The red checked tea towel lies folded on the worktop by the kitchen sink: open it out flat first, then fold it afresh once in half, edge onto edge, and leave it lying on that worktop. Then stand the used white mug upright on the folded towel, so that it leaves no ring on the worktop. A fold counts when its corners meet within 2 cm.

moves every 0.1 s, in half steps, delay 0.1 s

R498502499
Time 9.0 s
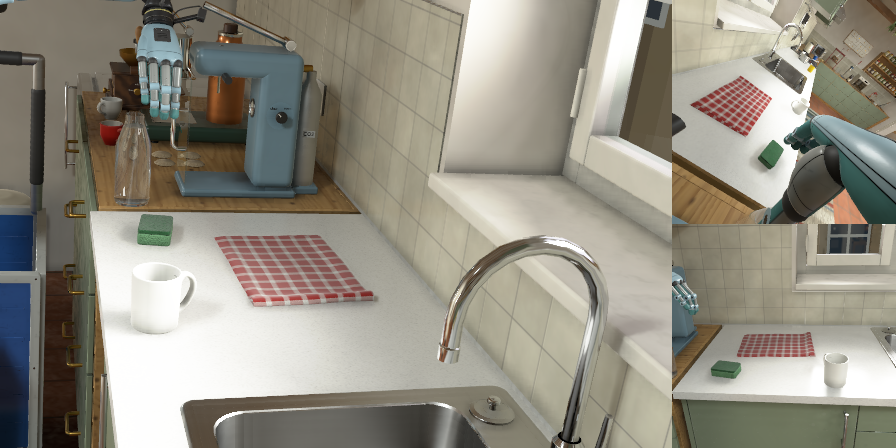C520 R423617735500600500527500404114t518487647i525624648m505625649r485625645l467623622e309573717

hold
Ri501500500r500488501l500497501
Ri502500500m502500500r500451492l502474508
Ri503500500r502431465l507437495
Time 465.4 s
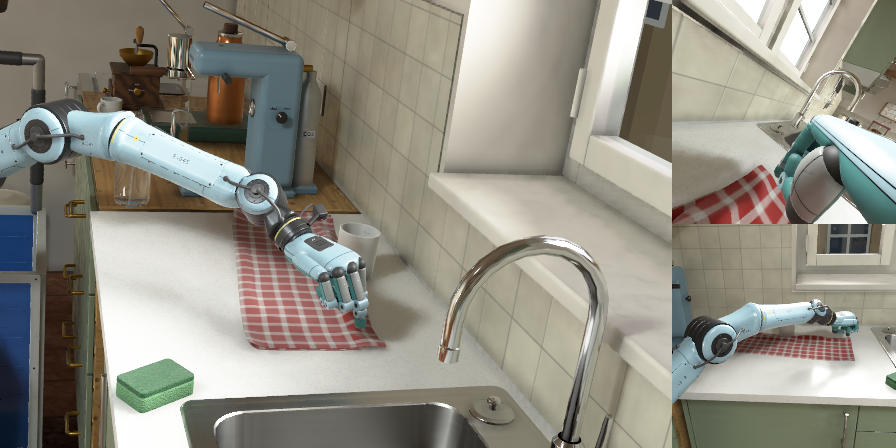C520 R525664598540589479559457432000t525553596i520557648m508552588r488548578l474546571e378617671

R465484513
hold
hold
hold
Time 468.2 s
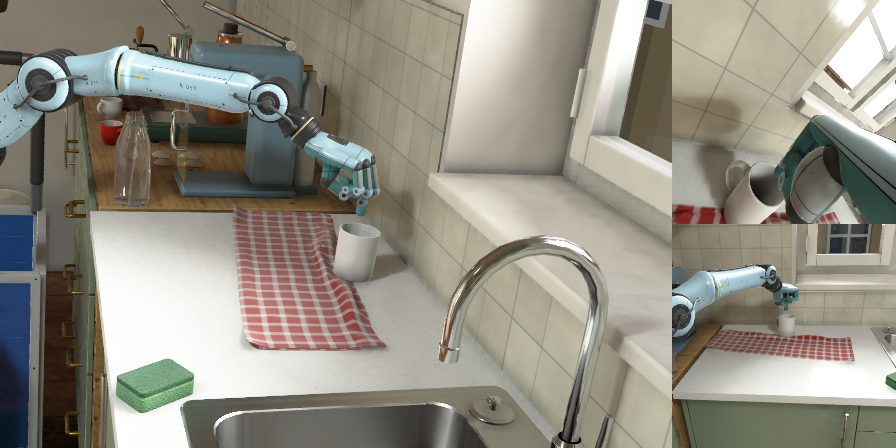C520 R526642670527596494594472480000t525553596i520557648m508552588r488548578l474546571e371601695

Rt500500502i500503501m500500501
Rt499498521i499520505m499501514
Rt496478545i502542505m498512537
R497500501t494451547i503549501m499546554
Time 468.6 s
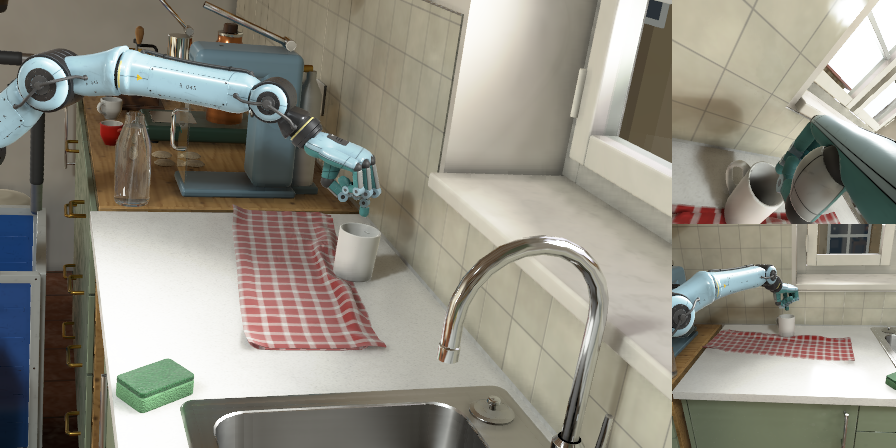C520 R526642670527596494594472480000t523549621i520579653m507553607r488548578l474546571e371602695

Rt495441527i506539497m501568542l501500500
Ri507527495m502549519
Rt499482498m501528502
Rt500493498m500511499
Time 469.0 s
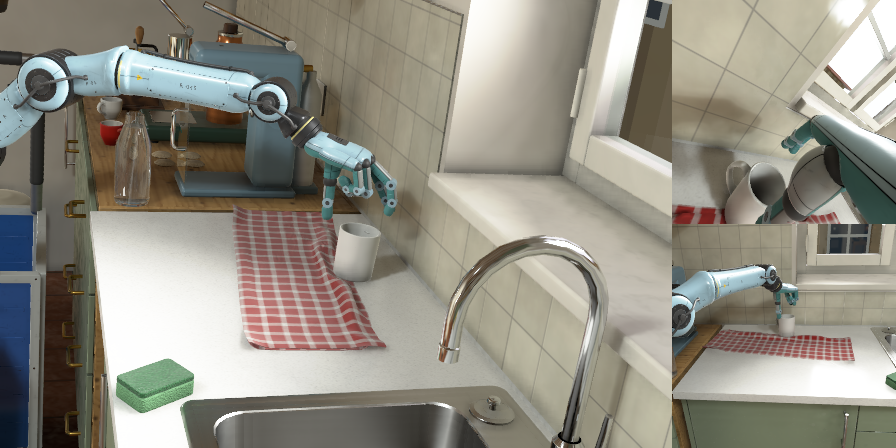C520 R527642670527596494594472480111t518491648i528621649m507618649r488548578l474546571e371602695

Rm500507500
hold
hold
R499520497502500505500t500507501i500497501m500496500
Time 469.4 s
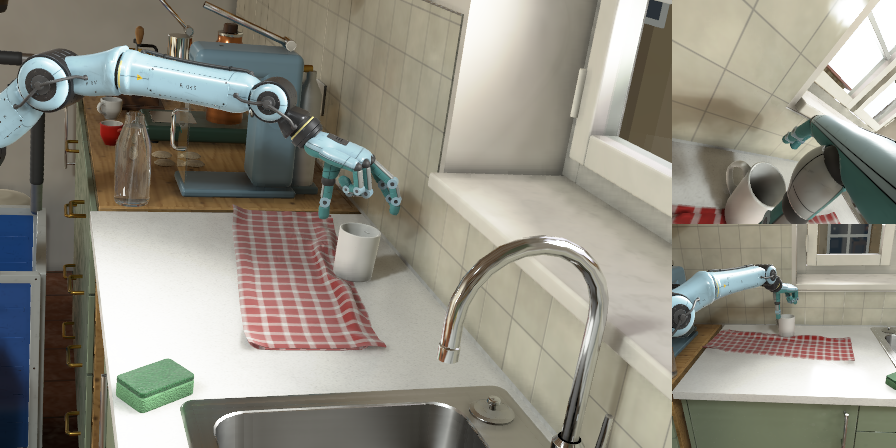C520 R526642670527596494594472480114t518487647i528624649m507625649r488548578l474546571e371602695

R501540498502500511500i500495501m500495500
R503558499503500516500
R503560499503500516500i500497500m501500500
R500554500502500511500t500506501i500499500m500498500r500500499l501500499
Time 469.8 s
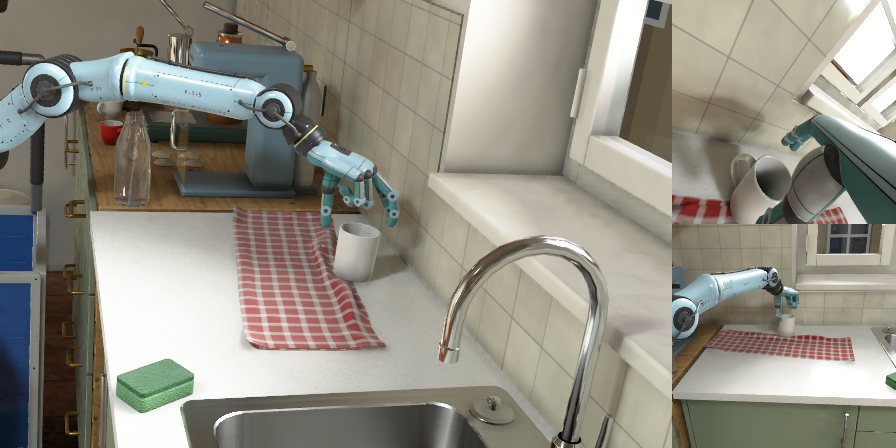C520 R527648670521598495595478479108t518494648i528619650m507620649r488548578l474546571e374604694

R498550499502500507500t499500500i500500499m500499500r500501500l501500500
R496546499502500505500t500501500i500501500
R498542499502500505500t500497500i500499500m500498500r500500501
R498528499
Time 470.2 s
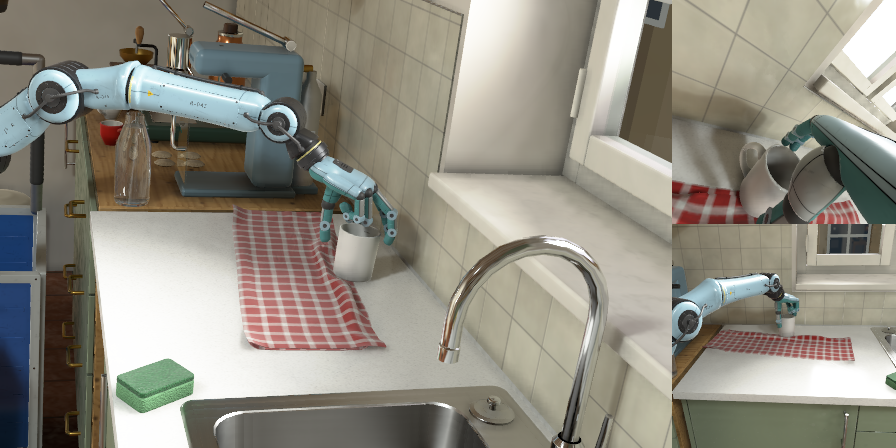C520 R527657670516599496596483479106t518495648i528619649m508619649r488548578l475546571e377607694

R498516499t500499500
hold
hold
hold
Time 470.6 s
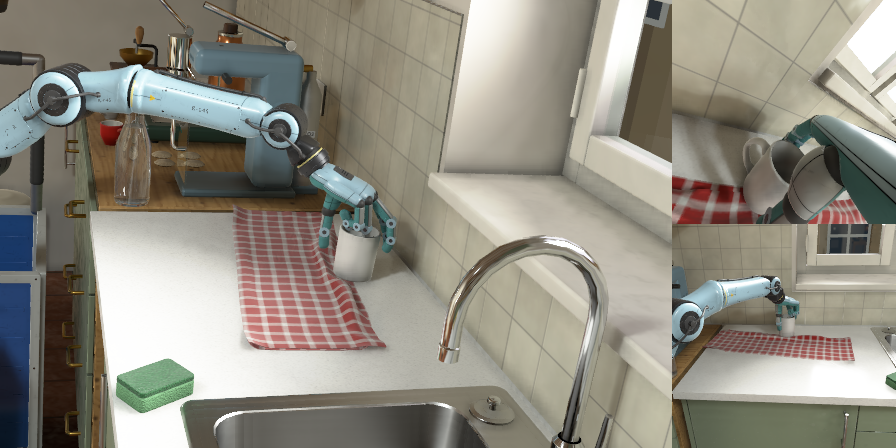C520 R527659670515599497596484479105t518494648i528617650m508617649r488548579l475546571e377608694

Rt500503500i500498500m500497500
Rt500506500i500494500m500493500
Rt500509500i500491500m500491500
Rt500510500i500490500m500490500
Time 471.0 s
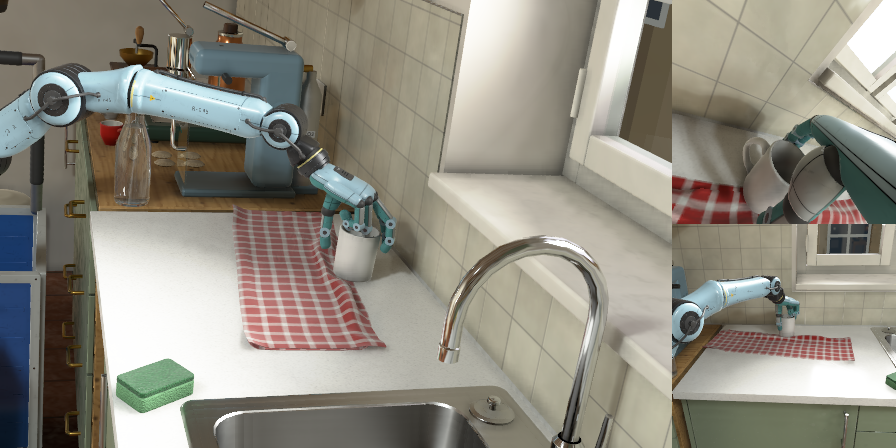C520 R527659670515599497596484479095t518499648i528612650m508612649r488548579l475546571e378608694

Rt500510500i500490500m500490500
Rt500510500i500502500m500489500
Rt500510500m500495500
Rt500502500i500498500m500498500
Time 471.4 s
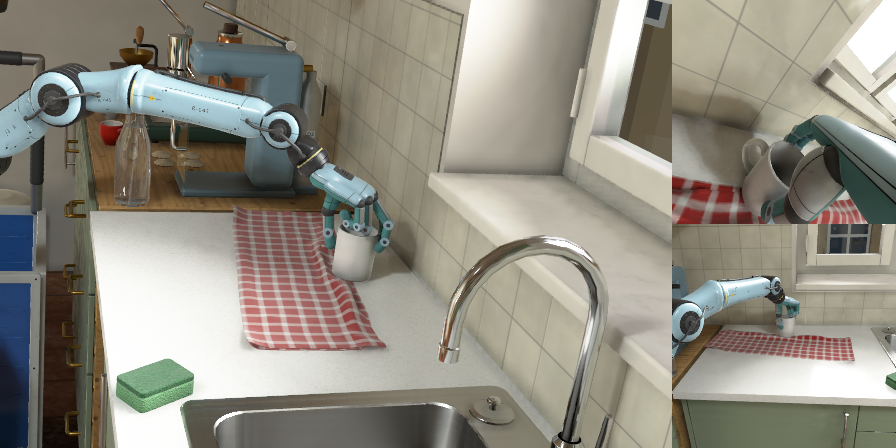C520 R527659670515599497596484479077t518510648i528608650m507602650r488548579l475546571e378608694

Rt500512500i499489500m500493499r500500497l500500498
Rt501522498i499485499m500487497r500500496l500500497
Rt501526497i499488499m500486497l501500497
Rt501528496i499487499m500485497r500500496l501501497
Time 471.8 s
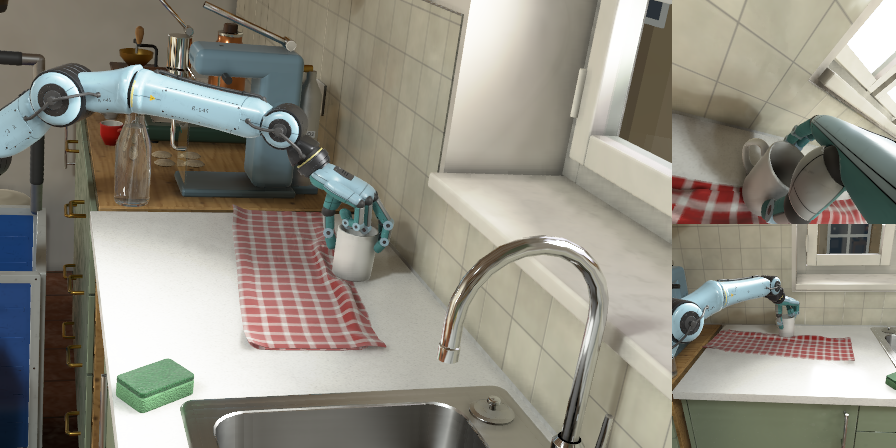C520 R527659670515599497597484479072t518511648i528601649m507600649r488548575l475546568e378608694

Rt501528496m500485498l501501497
Rr500500497l501501497
Rr500501497l500501497
hold
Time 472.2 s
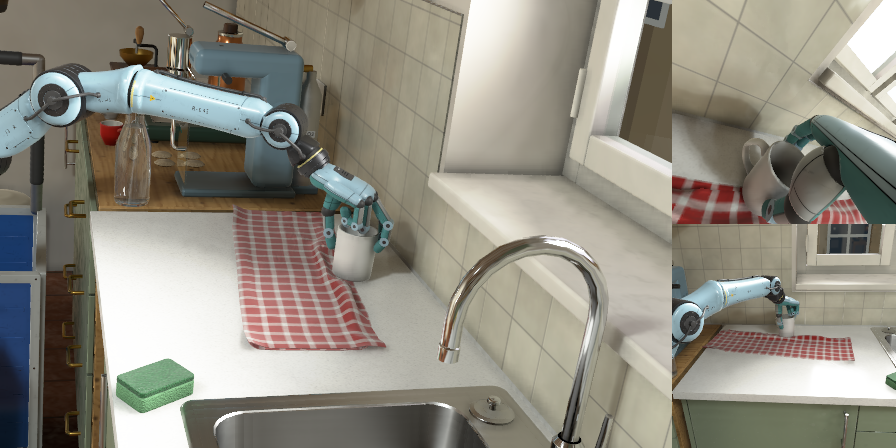C520 R527659670515599497597484479072t518511648i528601649m507600649r488548571l475548564e378608694

Rr500501497l500500497
hold
Rr500501498l500501498
hold
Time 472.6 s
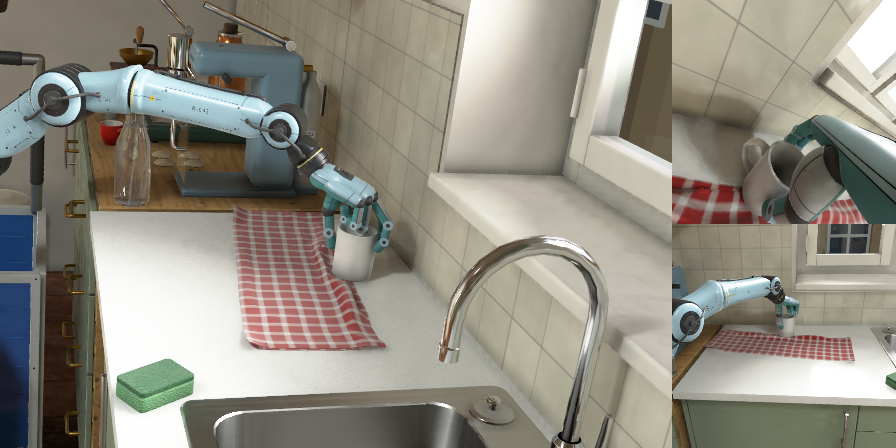C520 R527659670515599497597484479072t518511648i528601649m507600649r489549568l474548561e378608694

R496498499r499502498
R496480501
R496458501
R496438501
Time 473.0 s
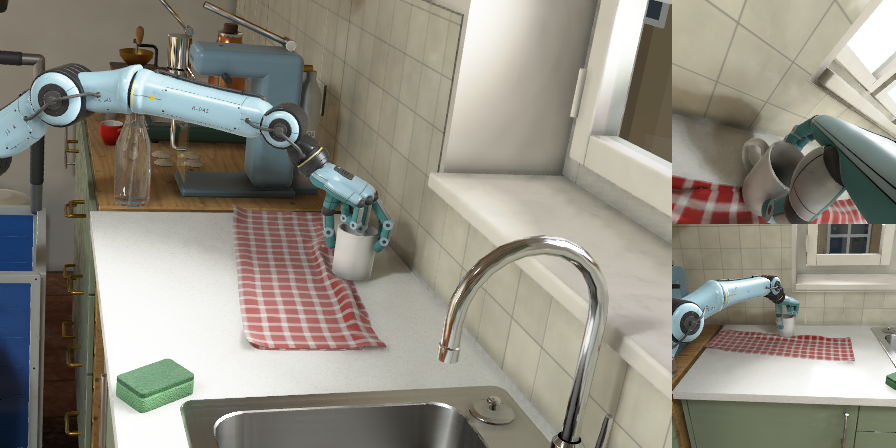C520 R527657670515599497597485479072t518511648i528601649m507600649r488551567l474549561e378608694

R490430498
R474436497
R449448494
R422464493
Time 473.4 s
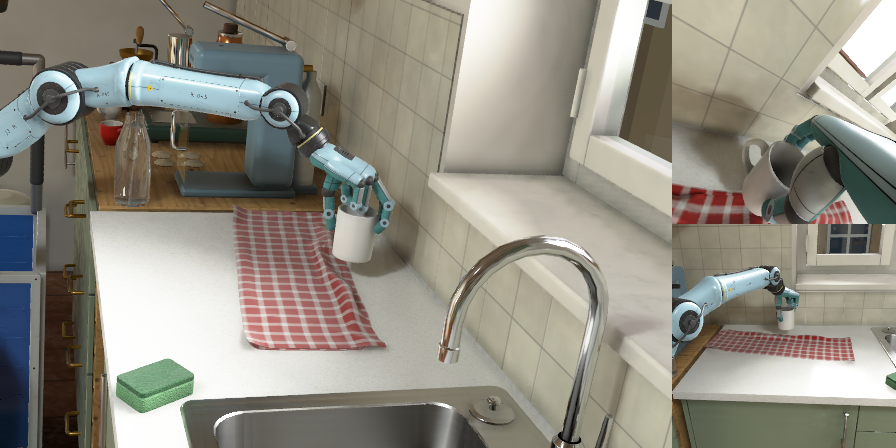C520 R524647670515599497597484479072t518511648i528601649m507600649r488551567l474549561e375605694

R399482491
R386498491
R380502491
R380502491
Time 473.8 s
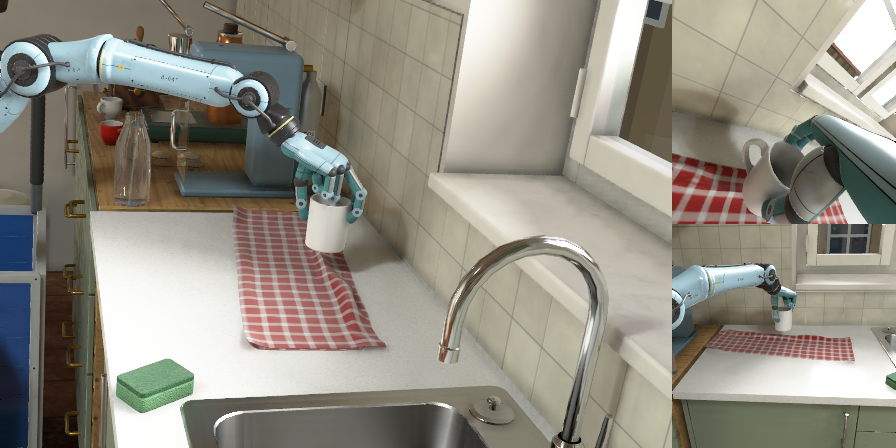C520 R508645668516599497596484479072t518511648i528601649m507600649r488551567l474549561e358592695

R381502489
R381502489
R381502489
R379504488499500502500
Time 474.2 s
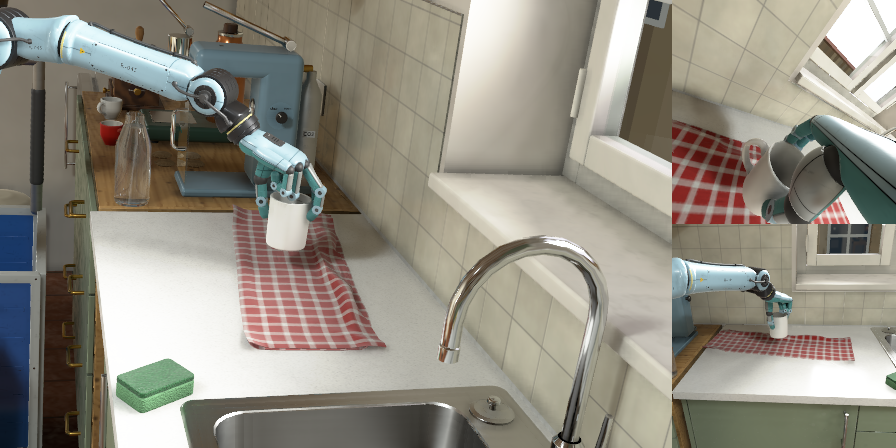C520 R491645667516599497596484479072t518511648i528601649m507600649r488551567l474549561e345585697

R381502489
R381504489
R381502489
R381504489
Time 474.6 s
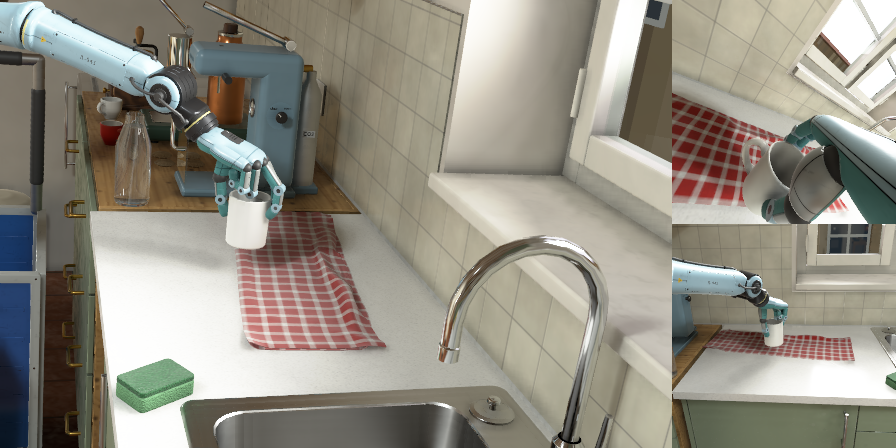C520 R472646665516599496596484479072t518511648i528601649m507600649r488551567l474549561e328579700

R383504489
R395508490
R412518491e455486511
R441532493
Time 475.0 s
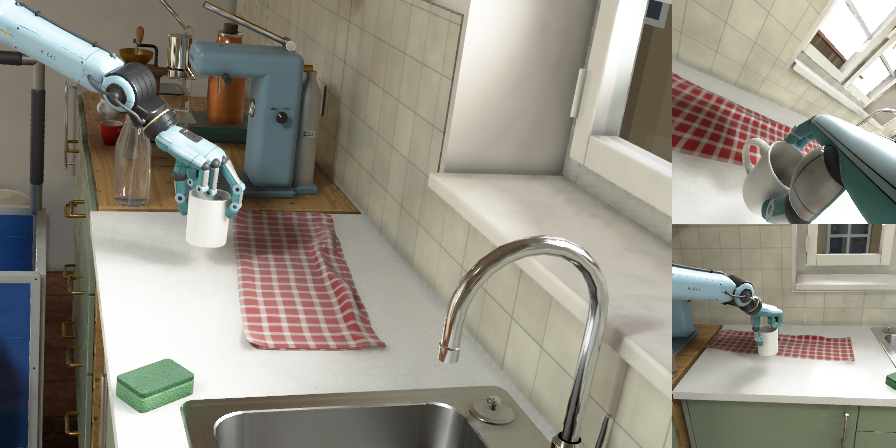C520 R454647664516599496596484479072t518511648i528601649m507600649r488551567l474549561e312575703

R465544496
R484550498
R492546497
R494538498
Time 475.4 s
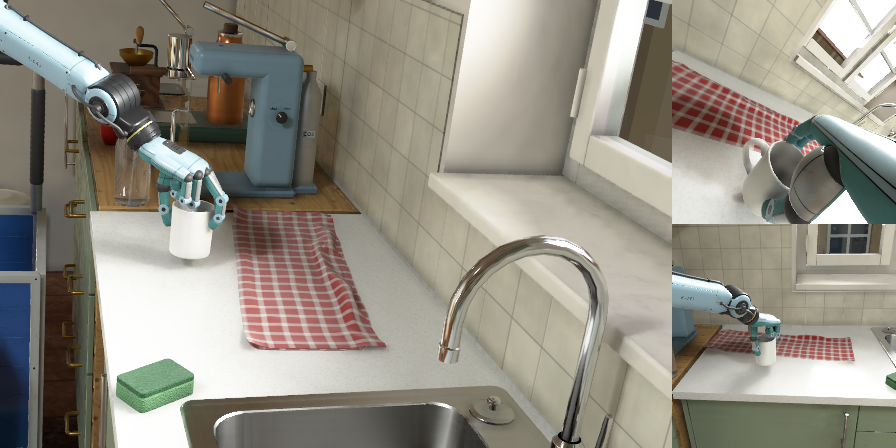C520 R448654663515599496596484479072t518511648i528601649m507600649r488551567l474549561e307574704

R496530499
R496518499
hold
hold
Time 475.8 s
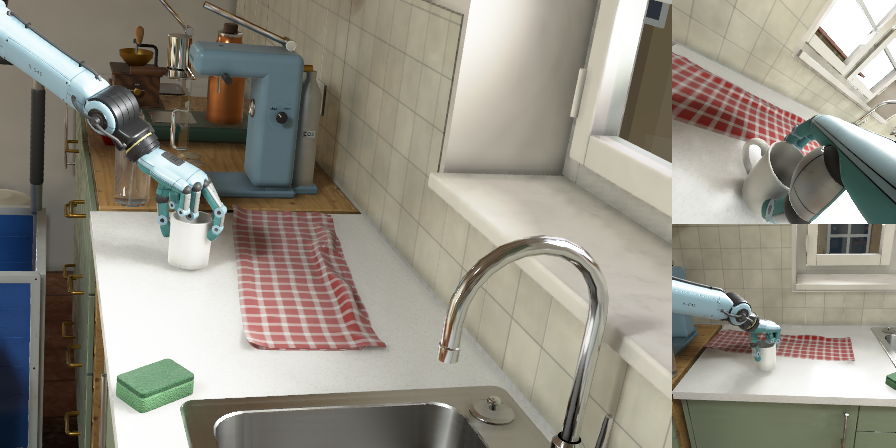C520 R448659663515599496596484479072t518511648i528601649m507600649r488551567l474549561e309574704

hold
R496502499t500514499i500494500m500492499
Rt500499500i500499500m500499500
Ri500501500m500501500
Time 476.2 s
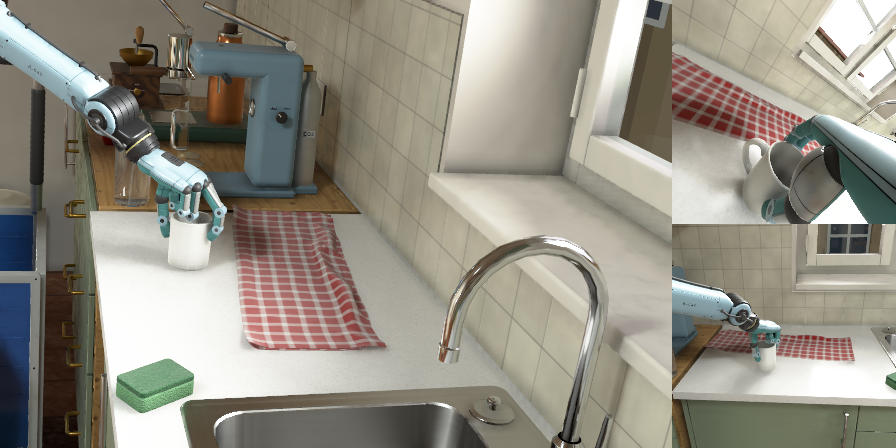C520 R448659663515599496596484479074t518509648i528601649m507600649r488551567l474549561e309574704

hold
Rt500501500i500502500m500501500
Rt501500500i500502500m500502500
Rt500496500i500505500m500506500r500500501
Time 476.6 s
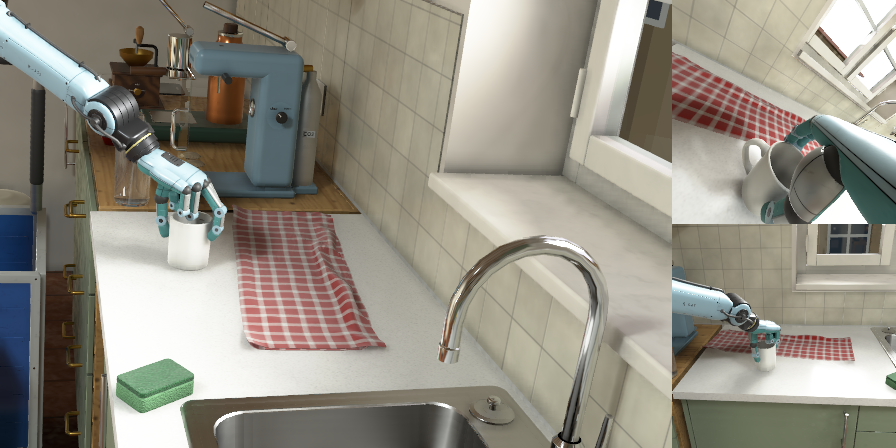C520 R448659663515599496596484479077t518508648i528603649m507602649r488551567l474549561e309574704

Rt500492500i500508500m500508500r500497503l501498503
Rt500490500i500509500m500510500r500498507l501498506
Rt500491500i500508500m500509500r500499505l501498505
Rt500495500r500500503l500499502
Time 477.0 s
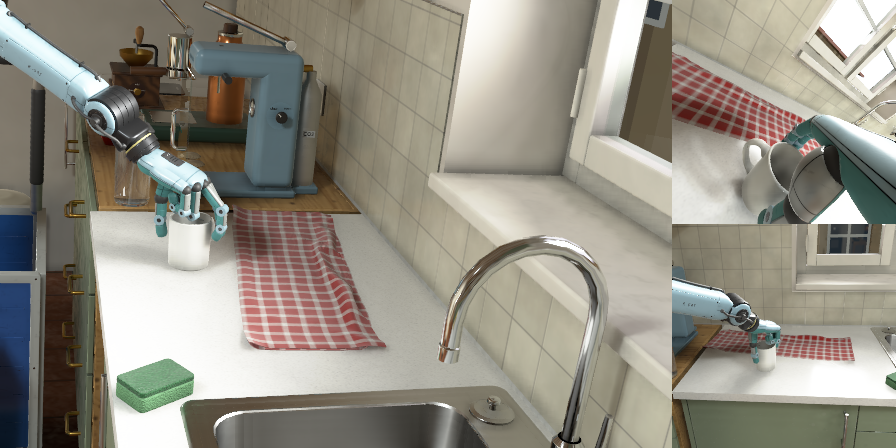C520 R448659663515599496596484479099t518497648i528614649m507613649r488548573l475547566e309574704

Rm500502500r500500502l500500502
Rr500500502l500500502
Rr500500502
Rr500500502l501500502
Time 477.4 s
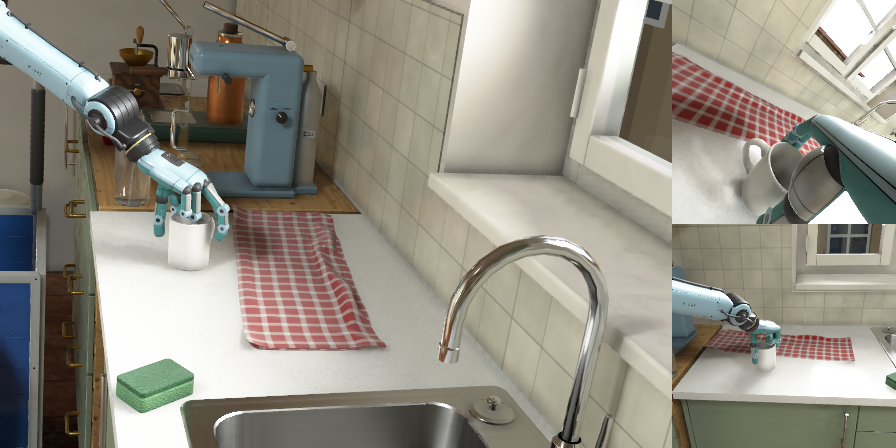C520 R448659663515599496596484479103t518495648i528616649m507616649r488548575l474547568e309574704

Rr500500502l501500502
Rr500500502
Rr500500502l500500502
Rl500500501
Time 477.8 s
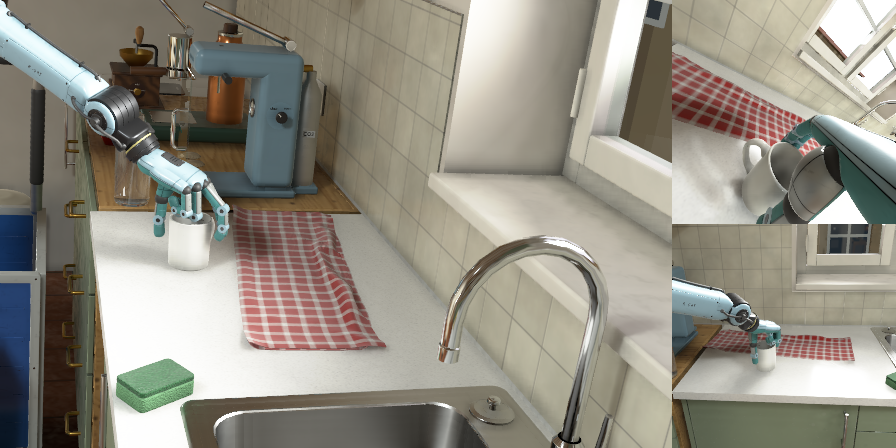C520 R448659663515599496596484479103t518495648i528616649m507616649r488548578l475546570e309574704

hold
R499498497
R499476497
R497452497499500497500
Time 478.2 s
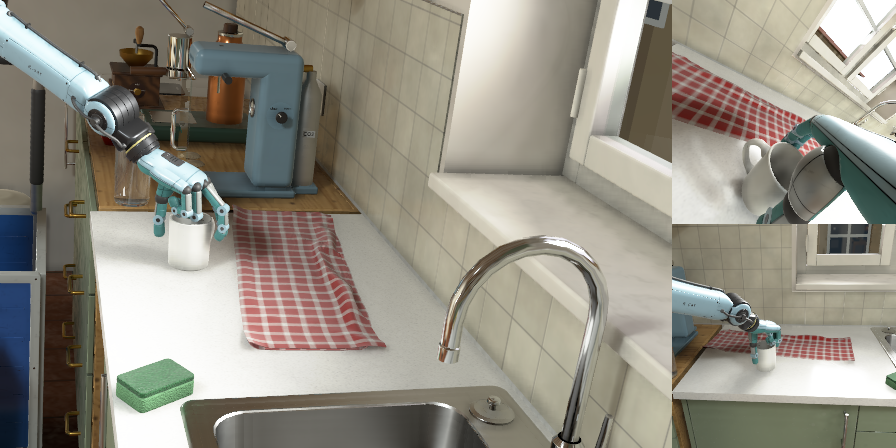C520 R448658663515599496596484479103t518495648i528616649m507616649r488548578l474546571e309574704

R496430499499500496500
R497420497499500496500
R502420490499502496500
R507428475499506496500
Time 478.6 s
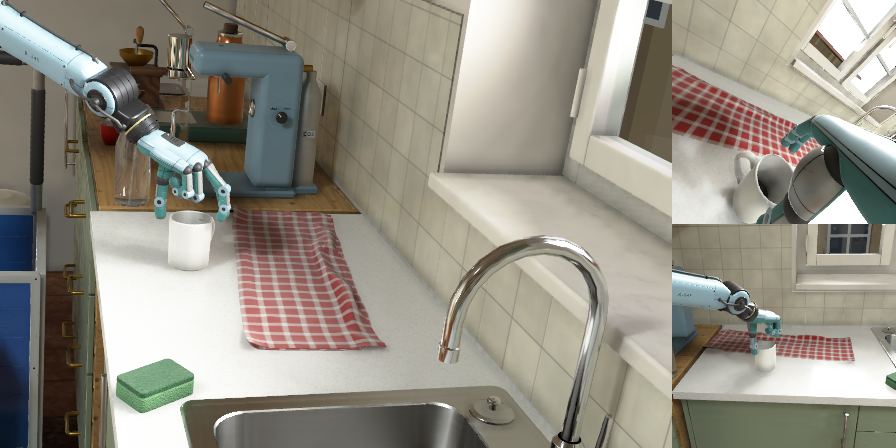C520 R448648663517598496596482479103t518495648i528616649m507616649r488548578l474546571e306574705

R523450442499518496500
R539472410499528496500
R552490387498536495500
R558498376498538495500
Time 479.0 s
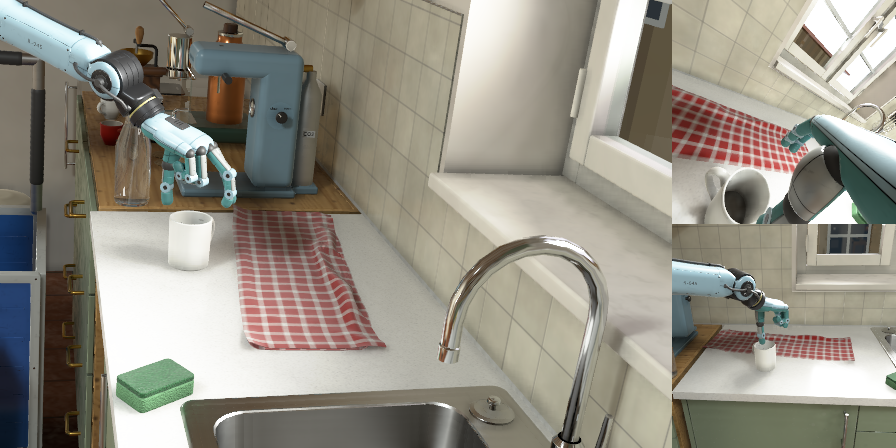C520 R454639651519598493592480467103t518495648i528616649m507616649r488548578l475546571e311574702

R561504373498540495500
R561512373497540497500
R563528378497538497500
R564542383495534496500
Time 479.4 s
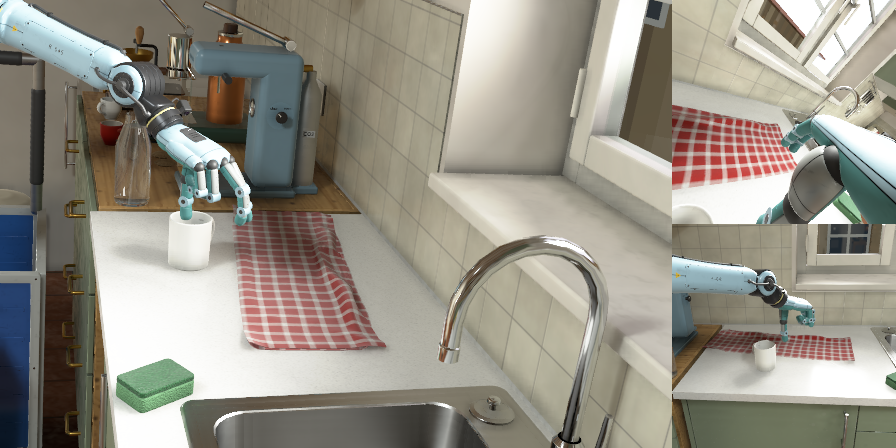C520 R463640634519598489584479450103t518495648i528616649m507616649r488548578l475546571e321576697

R565556385495532496500
R566562388495530496500
R566564390495530496500
R562562393495528496500
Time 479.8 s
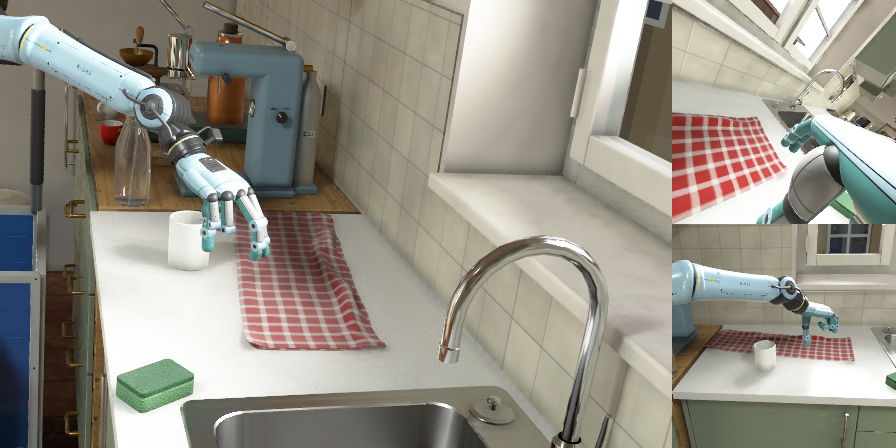C520 R475649613518597484572476435103t518495648i528616649m507616649r488548578l475546571e340585686

R552552408497524497500
R540542430497518497500
R524526458
R512514479
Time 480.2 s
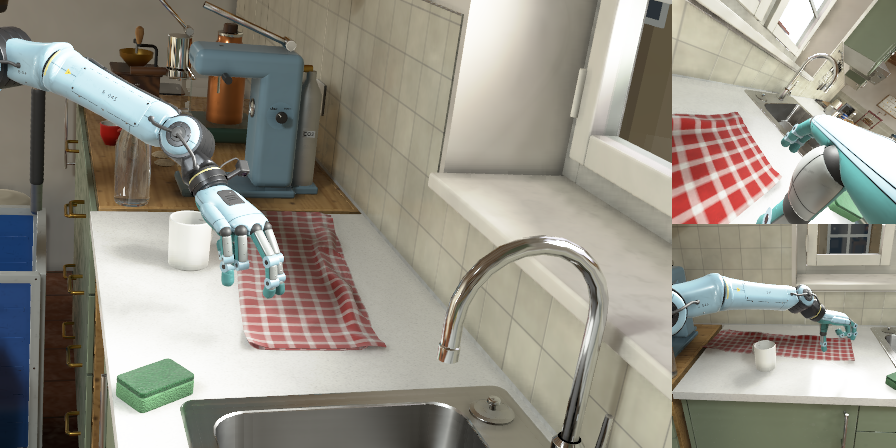C520 R482656601517597481564475428103t518495648i528616649m507616649r488548578l475546571e350591680

R503506492498502499500
hold
hold
hold
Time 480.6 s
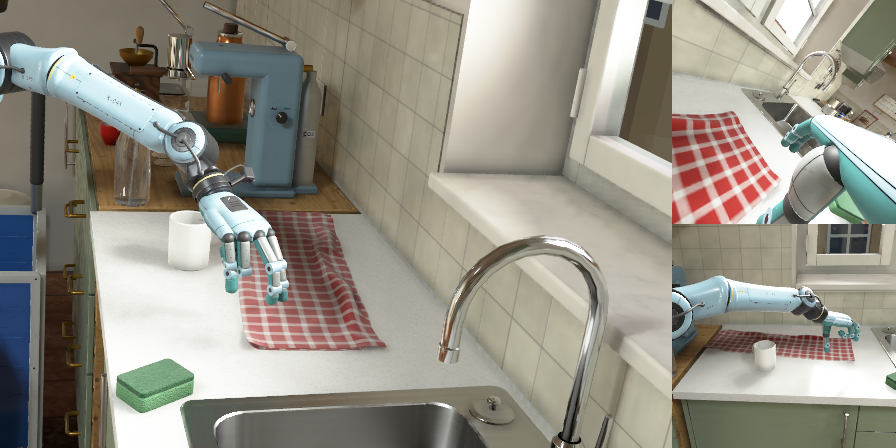C520 R483657599517597480563474427103t518495648i528616649m507616649r488548578l475546571e352593679

Rt506504501i500503499m500501500
Rt539527500i501512497m500511500r500498508l500500501
Rt565559485i502535484m499530496r498508538l499501519
Rt559586461i503545473m498553481r493556563l491526548
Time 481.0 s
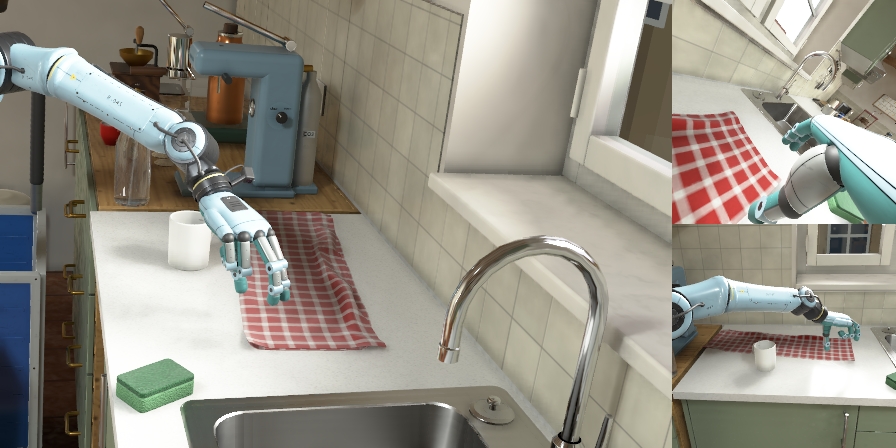C520 R483657599517597480563474427092t561522647i529633644m507630649r489546594l474545577e352593679

Rt516594446i502534476m498546479r490609537l479578542
Rt481570456i501516486m499527484r490605499l476594507
Rt476535479i500508492m499513488r500559478l486562485
Rt489508497i499500500m500505495l498520487
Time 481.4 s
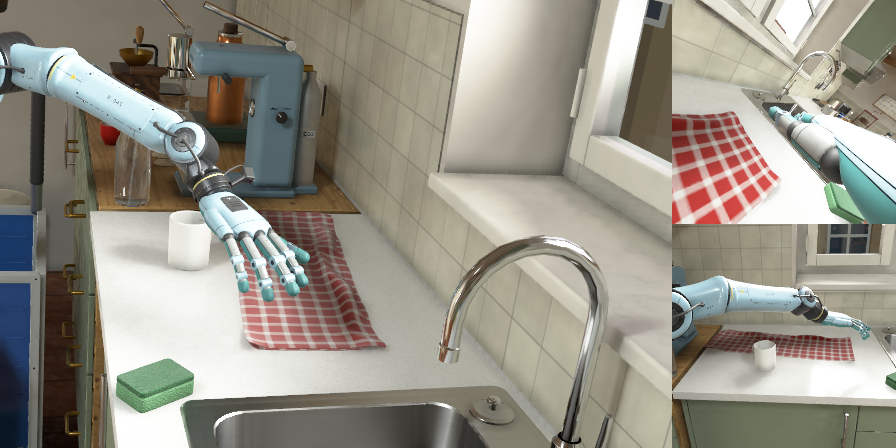C520 R483657599517597480563474427036t572619591i532668619m505678626r477662626l451638610e352593679

Rt498492507i492474521m499477516r503494505l501501499
Rt494475514i489435535m499419524r503449520l504474514
Rt481460512i491404525m501383485r506398497l512431510
Rt466451500i497424508m503408449r507401452l519414474
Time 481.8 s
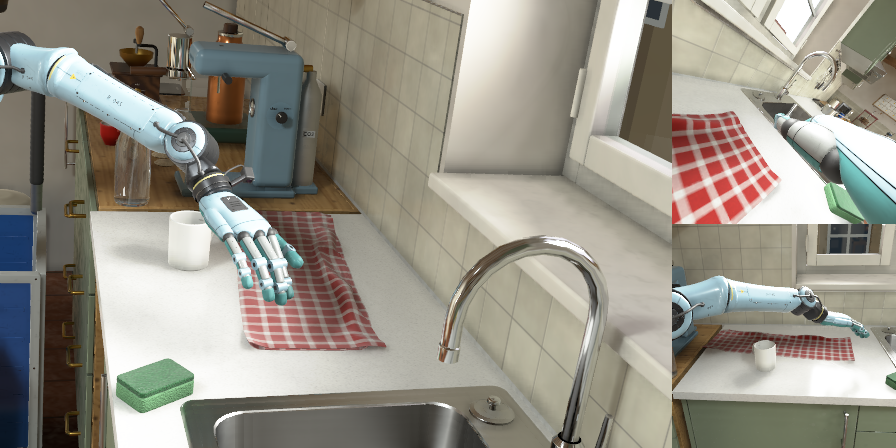C520 R483657599517597480563474427000t560597605i519604653m504592644r482603642l458605623e352593679

Rt467457492i500460497m503460449r506444442l515441450
Rt479475492m501492477r502487465l511480458
R498500499t489491494i500495499m500498492r501498490
Rt496498497m500500494r500500493l501500495
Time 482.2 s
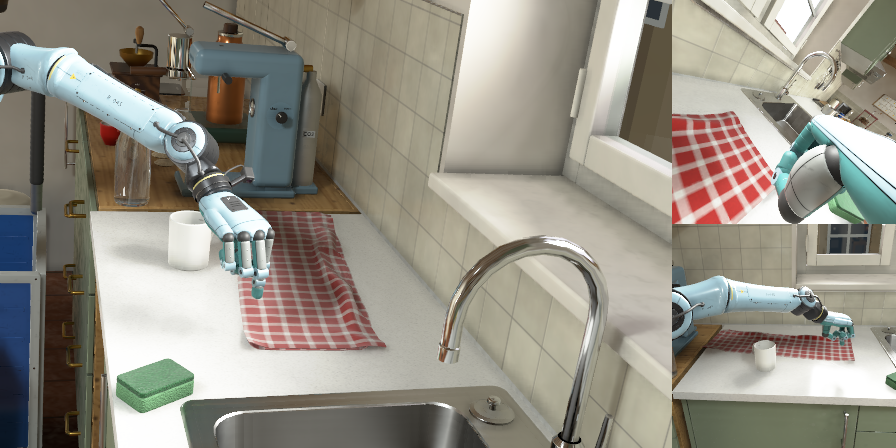C520 R483657599517597480563474427000t530555600i520561649m507552594r488547585l473546574e352593679

R498512495t498499498i501496499r500501494
R499536485t498498499
R501558475i500499500
R503572469
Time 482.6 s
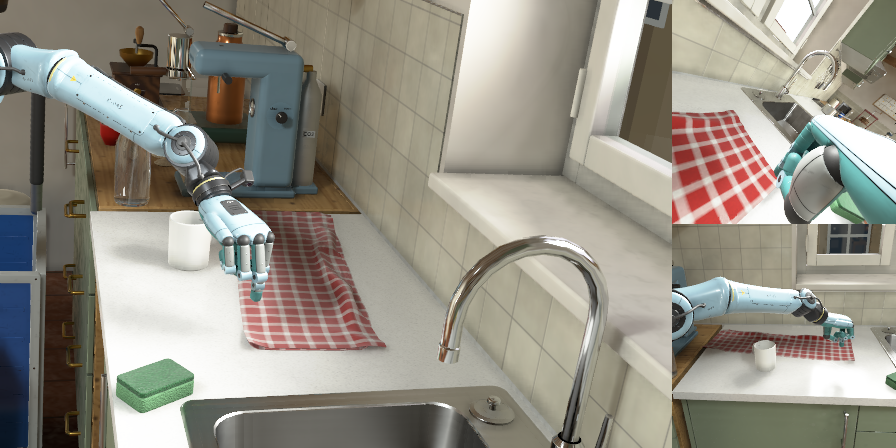C520 R483659598517597480563474427000t526553596i521557648m507552588r488548579l474546571e352593678

R502564471
R501550479
R500538487
R498526493
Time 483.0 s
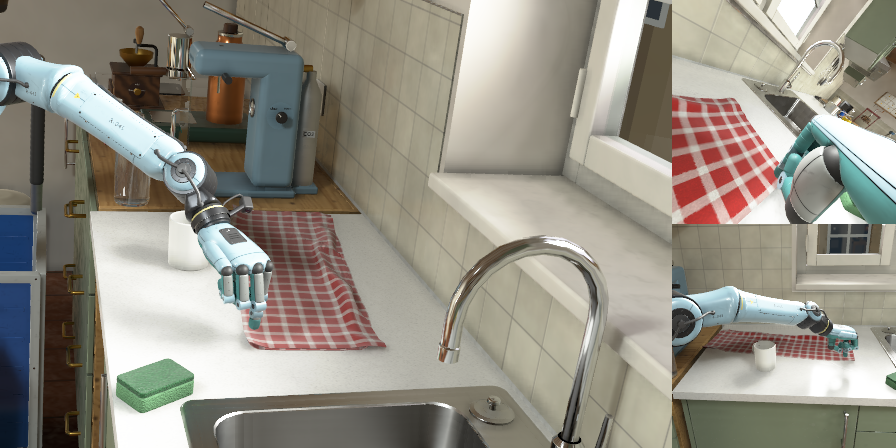C520 R484670593517597480563474427000t525553596i521556648m507552588r488548579l474546571e356597675

R498520493
R499516491
R500512487
R502506484
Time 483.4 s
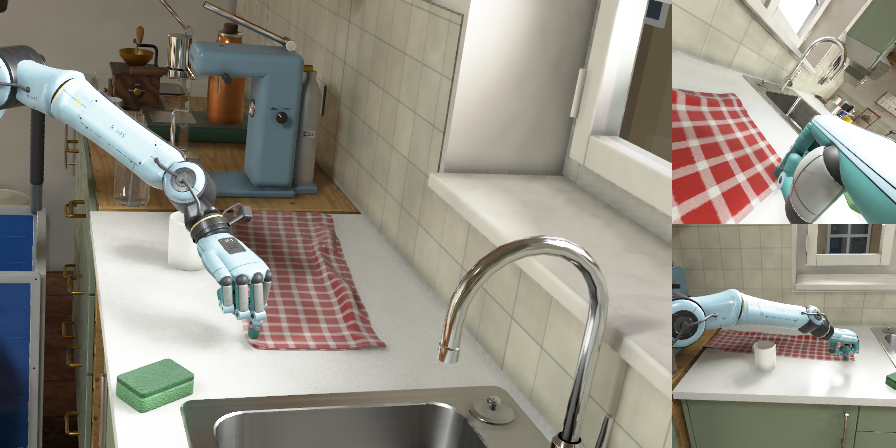C520 R484673592517597480563474427000t525553596i521556648m507552588r488548579l474546571e356598674

R500502481
R501502479
R501502479i500502501
R501502479
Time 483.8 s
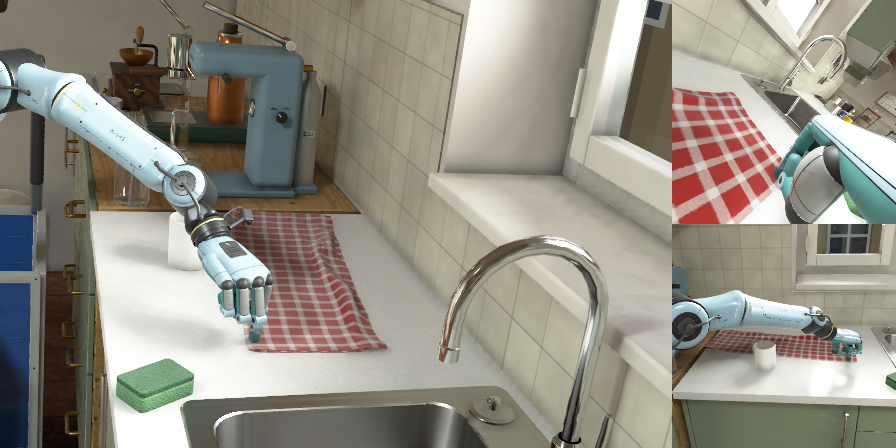C520 R485673589517597480563474427000t525553596i521556648m507552588r488548579l474546571e358599672

R502502477
R502502477i499503501
R502502477
R501502479
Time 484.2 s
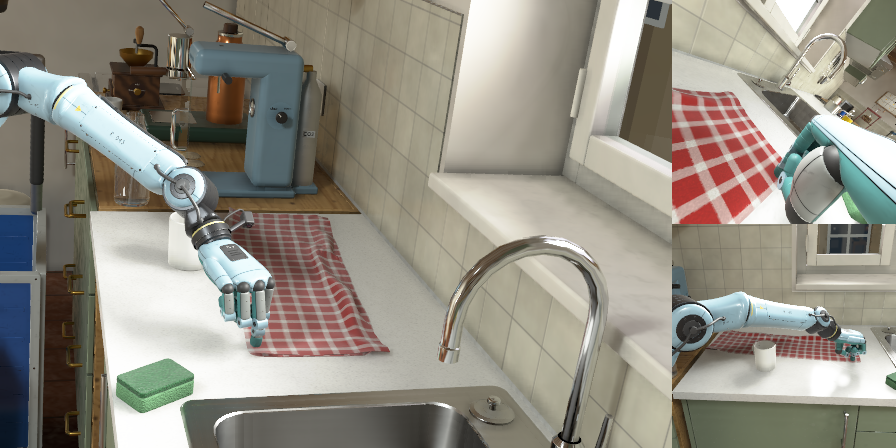C520 R485673586517597480563474427000t525553596i520558649m507552588r488548579l474546571e359601670

R502502484
R500502489
hold
hold
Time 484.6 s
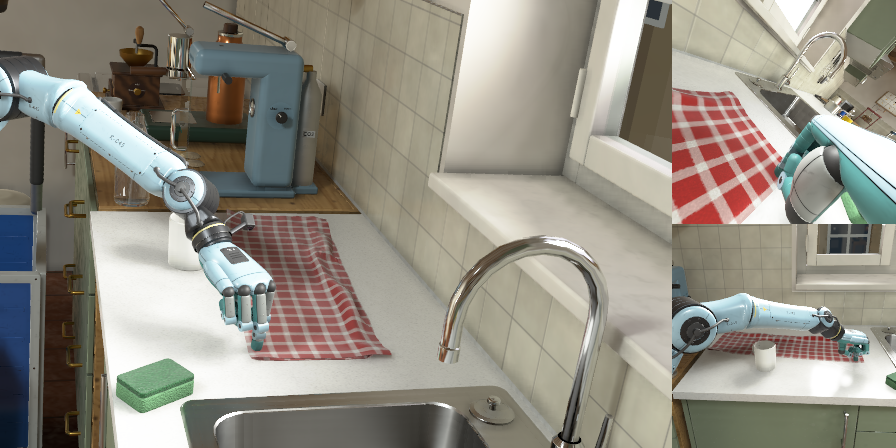C520 R486673584517597480563474427000t525553596i520558648m507552588r488548579l474546571e360602669

Ri500501500
Ri499500500
Ri499500500
R498492499i500499500
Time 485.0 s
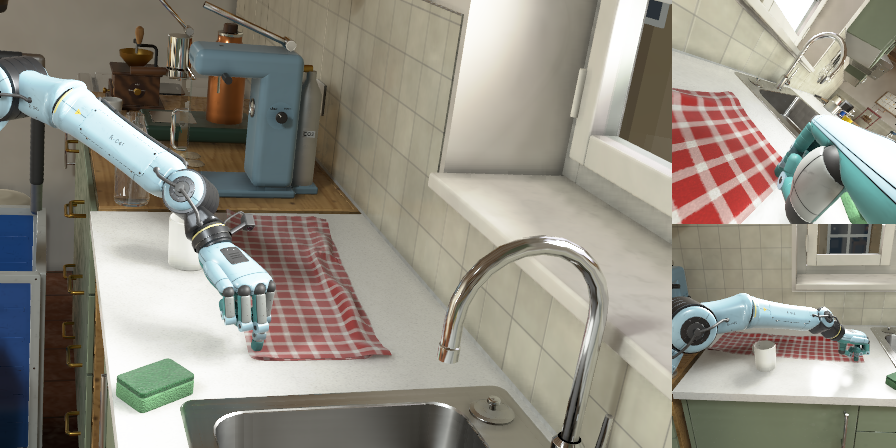C520 R486673584517597480563474427000t525553596i520558648m507552588r488548579l474546571e360602669

R496480499
R494458494
R488442487
R472438466503498503500
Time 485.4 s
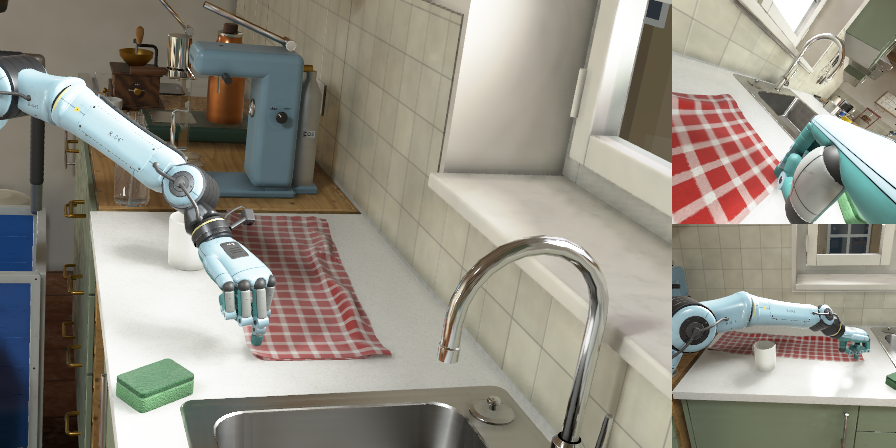C520 R486669583517597480563474427000t525553596i520557648m507552588r488548579l474546571e359601669

R453448441508498507500
R432462412511496510500
R419474394515494512500
R413482383516492514500
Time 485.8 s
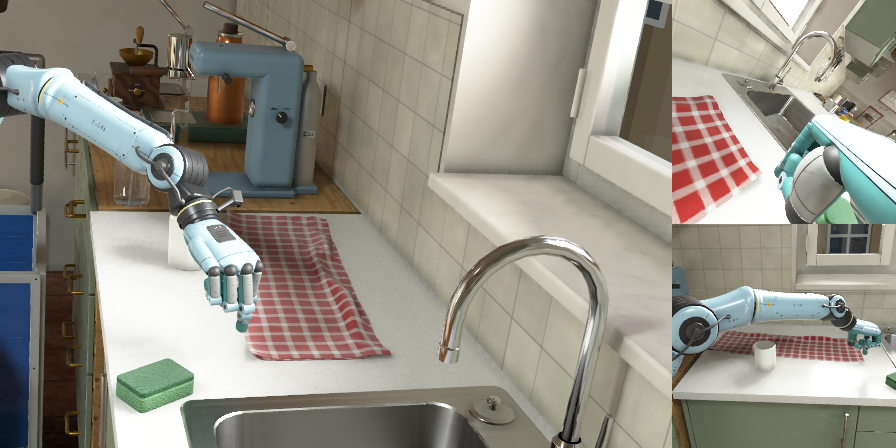C520 R476660572512598485565481427000t525553596i520557648m507552588r488548578l474546571e356601663

R410484380516492514500
R410486380516492514500
R411486383516492514500
R424488400514494514500
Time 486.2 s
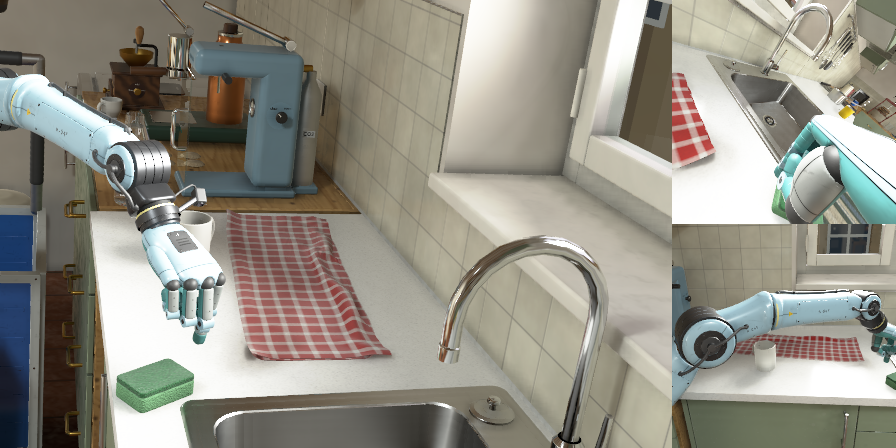C520 R462658553505600495570493429000t525553596i520557648m507552588r488548578l474546571e354607650

R439492421511494510500
R461496454
R478498477503498503500
hold
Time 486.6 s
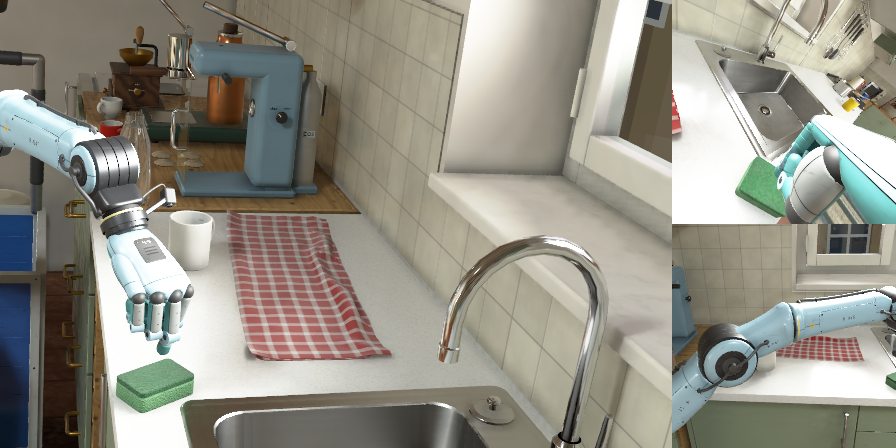C520 R454656543501600500572499430000t525553596i520557648m507552588r488548578l474546571e354613641

hold
hold
hold
R498502499
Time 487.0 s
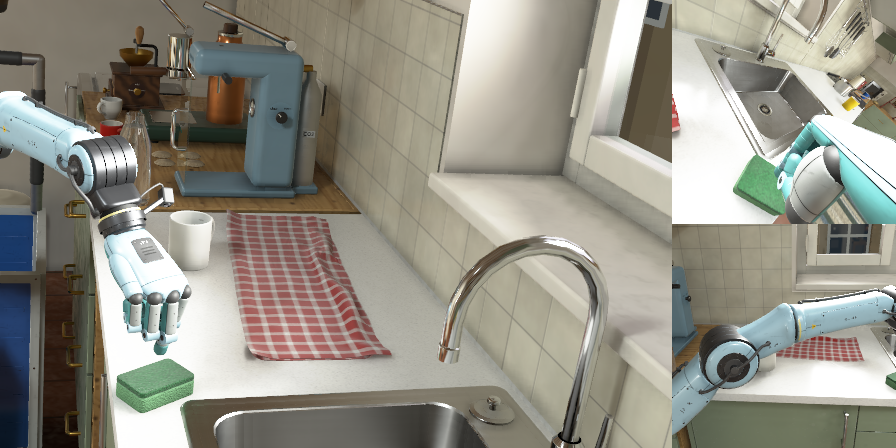C520 R454656543500600500572500430000t525553596i520557648m507552588r488548578l474546571e354614641

hold
Rt499500509i499510503m500499505
Rt497490534i500532505m499505526
Rt495462550i502545504m498533551
